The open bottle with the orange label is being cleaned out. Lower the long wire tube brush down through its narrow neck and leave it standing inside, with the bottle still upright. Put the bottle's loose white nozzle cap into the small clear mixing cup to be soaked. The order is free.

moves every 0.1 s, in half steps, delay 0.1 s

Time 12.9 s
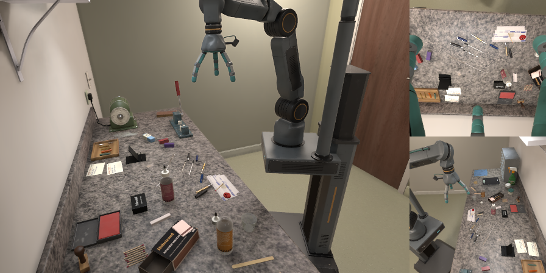C525 R510544484500600500485500401142t500418647i571541647m429541647e579500518

R501498502
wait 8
R500500500t500501500i499500500m501500500
R499510491500504500500t500512500i490494500m510494500
R499524478500510500500
R498544457500518500500t500510499i491495499m509495499
R499562438500524500500t500507499i491495499m509495499
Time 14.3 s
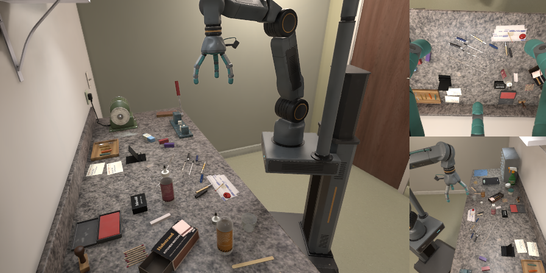C525 R510546482500600500482500402126t500429647i561535647m439535647e578500517

R497580420500532500500t500506500i490495500m510495500
R497590407498536501500t500506500i490494500m510494500
R495598401498540501500t500506500i489494500m511494500
R496602398498540501500t500507500i490494500m510494500
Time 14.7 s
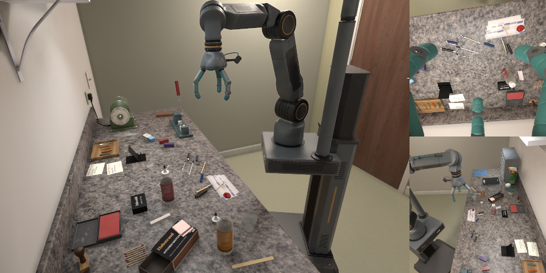C525 R509559469500600501466501406103t500437647i550529647m450529647e576502513

R498602397498542501500t500508500i490494500m510494500
R497602395498542501500t500508500i490494496m510494496
R497602395498542501500t500509500i490494492m510494492
R497602395498542501500t500509500i488493487m512493487
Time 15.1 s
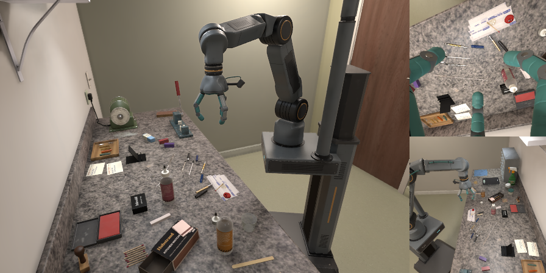C525 R509575452500600501445500416077t500447646i537522645m463522644e570506503

R497602395498542501500t500511497i490494490m510494490
R496602398498540501500t500512492i490494494m510494494
R496602398497540499500t500512489i491495498m509495498
R496602398498540501500t500512489i489494499m511494499
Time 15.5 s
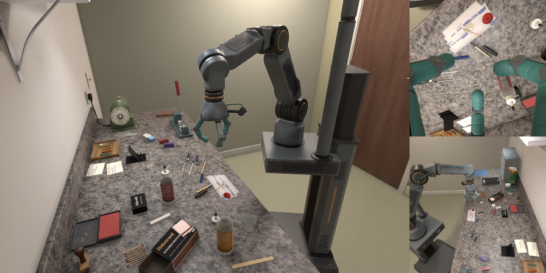C525 R508592435500600501428500431047t500461641i524514633m476514633e564514491

R496602398498542501500t500510494i495497500m505497500
R495602396498542501500t500507497i495497500m505497500
R497596400498540501500t500506499
R496586405498536501500t500505500
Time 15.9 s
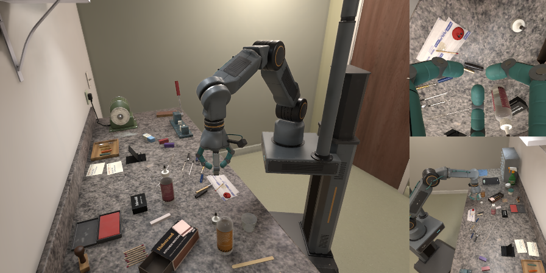C525 R507609418500600501414500450027t500473633i516510633m484510633e558526478

R497568411498532501500t500504500
R496552419498528501500t500506500
R498538429498524501500t500506500
R499526443498518501500t500502499i498498498m502498498
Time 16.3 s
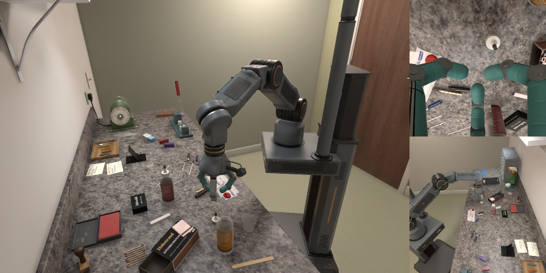C525 R506620403500600501406500466021t500480633i515509633m485509633e554540466

R499514463497512499500t500505497i492495495m508495495
R499506482t500501500i501500500m500501500
Ri502502502m498502502
R500498500500500500500
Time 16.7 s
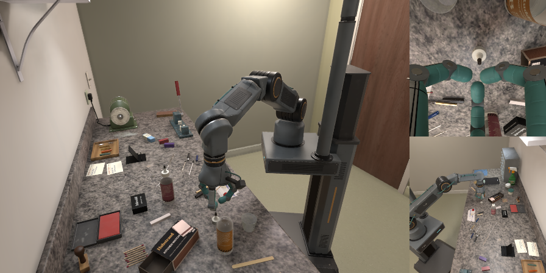C525 R506623397500600500404500472013t500483632i512507631m488507631e553549460

Rm498501501
R501498502i501500500
hold
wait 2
R500496504
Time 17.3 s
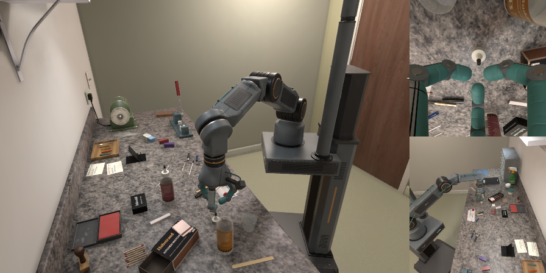C525 R506623397500600500404500472018t500483633i515508633m486509633e552549460

hold
hold
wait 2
R501510502
R500522500
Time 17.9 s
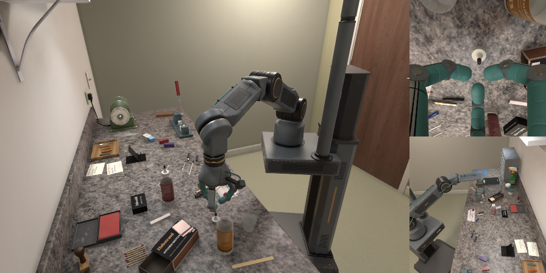C525 R506623397500600500404500472018t500483633i515508633m486509633e552549460

R500536500
R500540500
R500538500
R502530499
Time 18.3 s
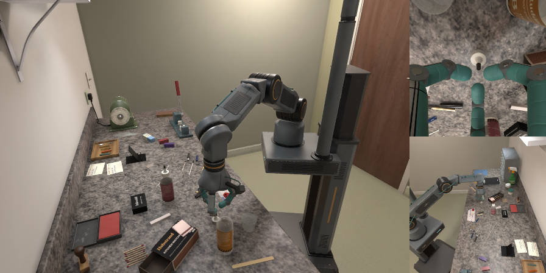C525 R506628397500600500404500472018t500483633i515508633m486509633e552551460

R503520501
hold
hold
hold
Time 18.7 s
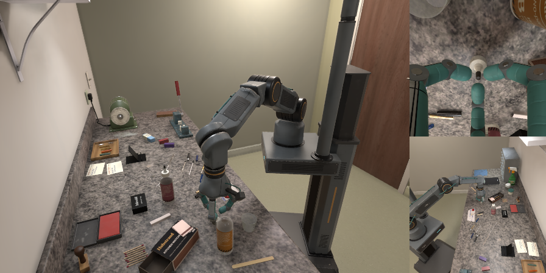C525 R506632397500600500404500472018t500483633i515508633m486509633e552552459

hold
Rt500505500i496498500m504497500
hold
Rt500505500i496498500m504497500
Rt500504500i495498500m505497500
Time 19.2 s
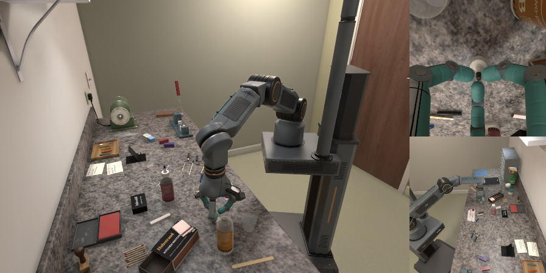C525 R506632397500600500404500472011t500487633i512507633m489507633e552552459

Rt500504500i496498500m505498500
Rt500505500i496497500m505498500
Rt500505500i500499500m501500500
Rt500501498i497498497m503498497
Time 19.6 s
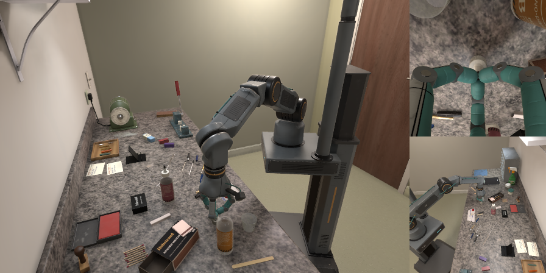C525 R506632397500600500404500472003t500491633i509505634m492505634e552552459

Rt500502497i494497495m506496495
Rt500503496i491495493m508495493
R499490503i492496495m507496495
R499474503500498500500
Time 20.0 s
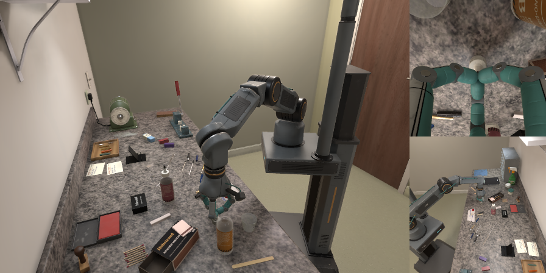C525 R506632397500600500404500472002t500491632i508505632m493504632e552552459

R499452503500496500500
R501430502500494500500
R507408500500492500500
R519390496500488500500i494497496m506497496
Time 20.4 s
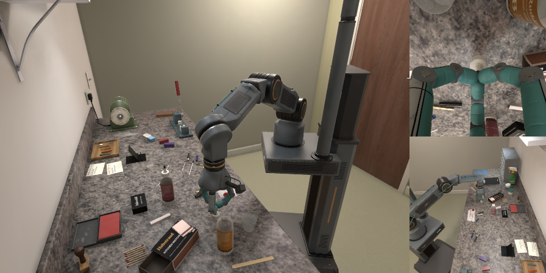C525 R506625397500600500405500470001t500491632i508505633m493504632e552550460

R544394488500486500500i494497495
R576420479500486500500
R599454472500486500500i494496495
R607486472500488500500
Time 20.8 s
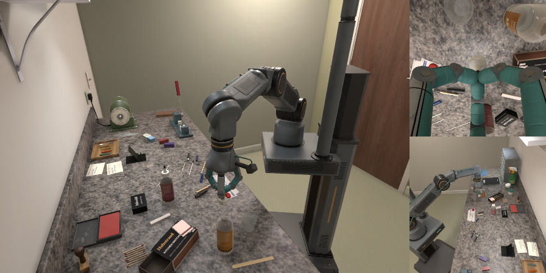C525 R513609394500600500407500463001t500491632i508505633m493504632e556545460

R594516475500488500500
R571540482500490500500
R545554490500492500500
R527554495500494500500
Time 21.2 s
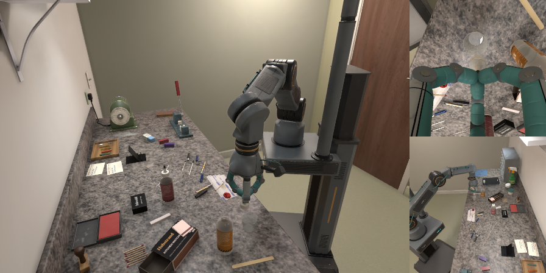C525 R528612390499600500410500457001t500491632i508505633m493504632e565540459

R517542497
R509526499
R504510502499498498500
hold
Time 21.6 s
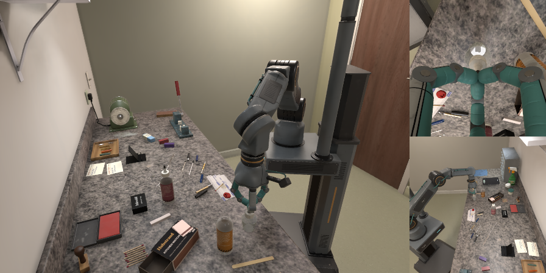C525 R530619389500600500411500455001t500491632i508505633m493504632e566540458

R499498503
hold
R499502503
R499514503
R499528503
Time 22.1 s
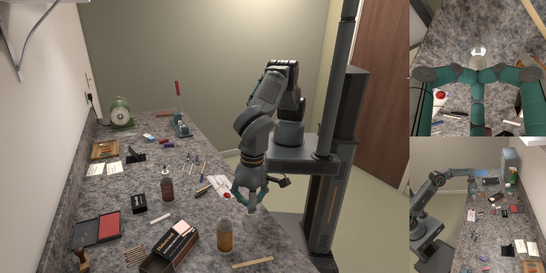C525 R530619389500600500411500455001t500491632i508505633m493504632e566540458

R501542502
R501548502
R501544502
R499534503
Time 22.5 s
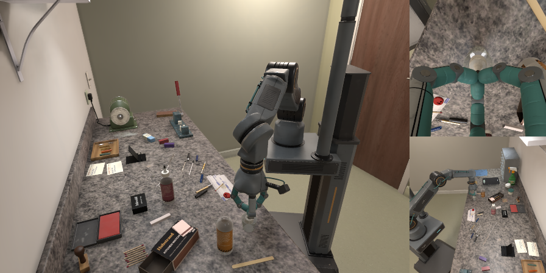C525 R530625389500600500411500455001t500491632i508505633m493504632e566542457

R499522503
hold
hold
hold
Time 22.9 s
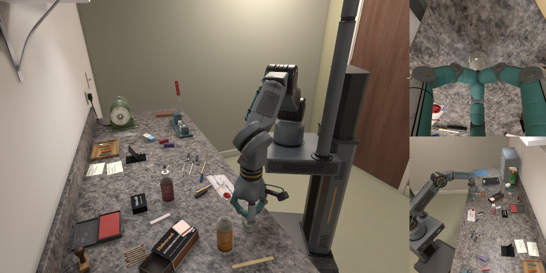C525 R530630389500600500411500455001t500491632i508505633m493504632e565543456

hold
Rt500503498i495496496m504498497
Rt500501500i498499499m501499499
Rt500499500i501501500m499501500
Rt500496500i503502500m497502500
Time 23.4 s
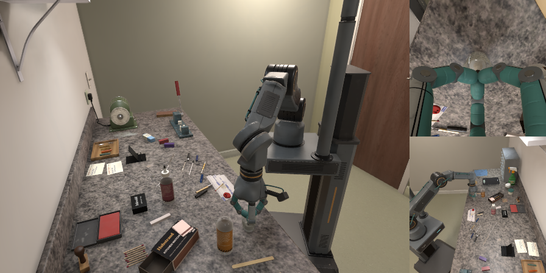C525 R530630389500600500411500455001t500491632i508505633m493504632e565543456

Rt500494500i505503500m495503500
Rm495503500
hold
hold
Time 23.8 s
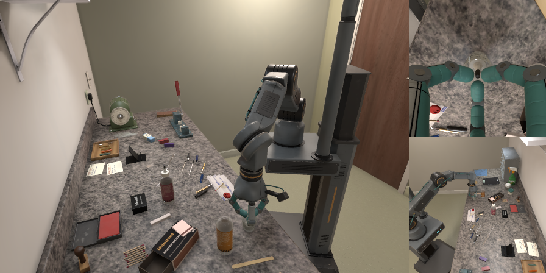C525 R530630389500600500411500455012t500486632i512507633m488507632e565543456

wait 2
R498482504500502500500t500497500i503501500m498502500
R495462507500504500500
R490434511500508500500i502501500m498501500
R486412515500510500500
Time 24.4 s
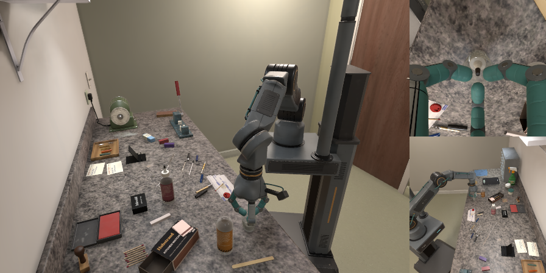C525 R530628390500600500410500456017t500483632i514508633m486508632e565543457

R477392520500514500500
R467382531500518500500
R447390547500520500500
R427412566500520500500
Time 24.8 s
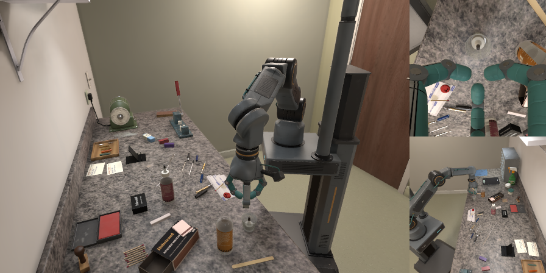C525 R527613392500600500408500462019t500482632i515509633m485509632e565538460

R409442581500520500500
R399470592500520500500
R392486596500518500500
R390496597500518500500
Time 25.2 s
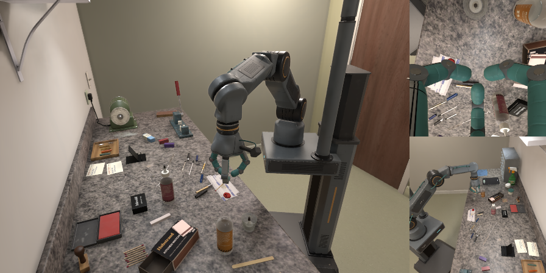C525 R514602404500600500404500473019t500482632i515509633m485509632e559533468

R390498597501518502500
R390498597501518502500
R390498597501518502500
R390498597500516500500
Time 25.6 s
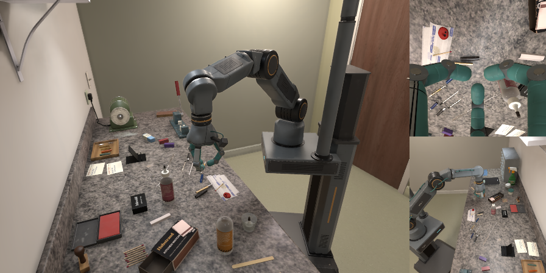C525 R496601419500600500402500482019t500482632i515509633m485509632e551533476

R393498598500518500500
R392500596500518500500
R393508595501518502500
R395522594501518502500
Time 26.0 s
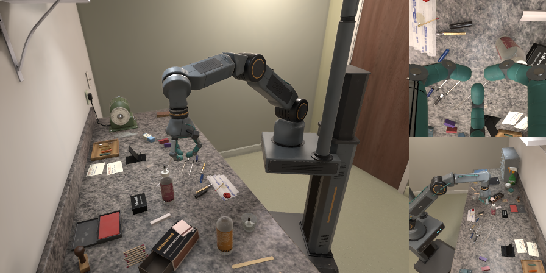C525 R478601434500600500400500492019t500482632i515509633m485509632e541537482

R403546587501518502500
R414570578500520500500
R431590561500518500500
R448600546500518500500
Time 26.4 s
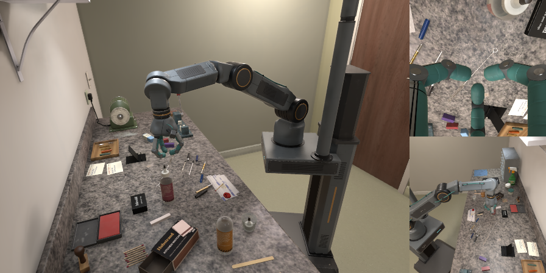C525 R462607448500600500400500502019t500482632i515509633m485509632e530546488

R465596535501514502500
R474586527501512502500
R480572521501510502500
R484556516500508500500
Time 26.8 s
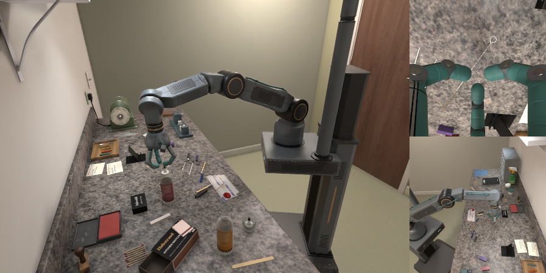C525 R455623455500600500401500511019t500482632i515509633m485509632e524553490

R490536511
R497516506498502501500
hold
hold
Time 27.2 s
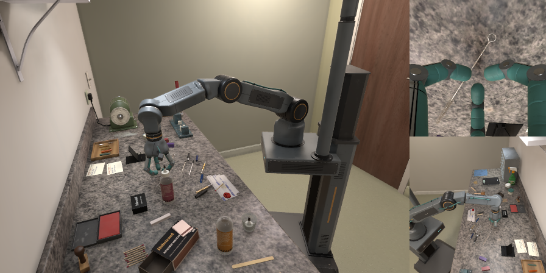C525 R452631457501600500401501515019t500482632i515509633m485509632e522557491

R501498502
hold
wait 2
R503512501
R502526499
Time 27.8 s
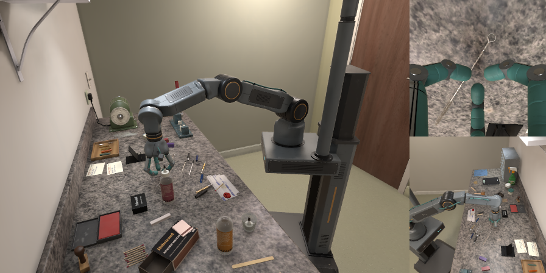C525 R452631457500600500401500515019t500482632i515509633m485509632e522557491

R502540499
R500544500500502500500
R500538500
R500530500
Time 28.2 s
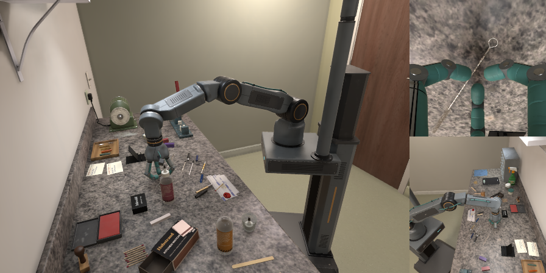C525 R452637456500600500401500515019t500482632i515509633m485509632e522559490

R500518500
hold
hold
hold
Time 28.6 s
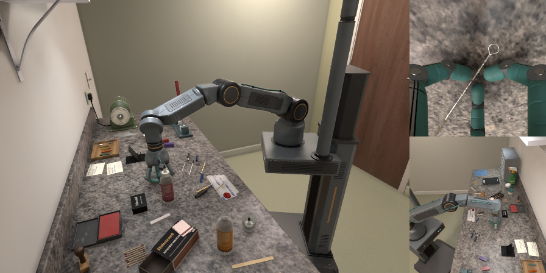C525 R452641456500600500401500515019t500482632i515509632m485508632e521561490

Rt500505501i496498501m504498501
hold
Rt500505500i496498500
Rt500504500i496497500m504497500
Rt500504500i496497500m504497500
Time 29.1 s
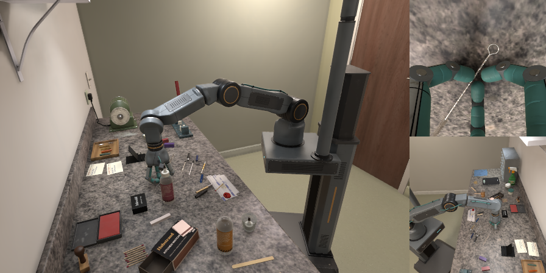C525 R452640456500600500401500515010t500487633i511507633m489507633e521561490

Rt500504500i496498500m504498500
Rt500504500i496498500m504498500
Rt500499500i496498500m504498500
Rt500500499i499499499m501499499
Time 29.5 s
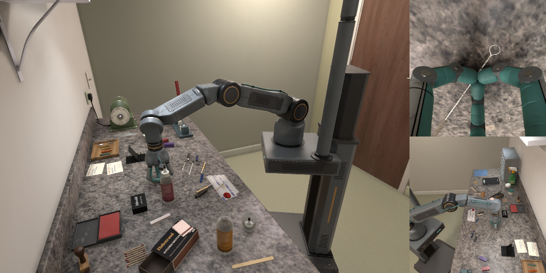C525 R452640456500600500401500515001t500491633i507504633m493505633e521561490

Rt500503498i497498497m503498497
R504498502t500504498i496498496m504498496
R504488502
R501476502
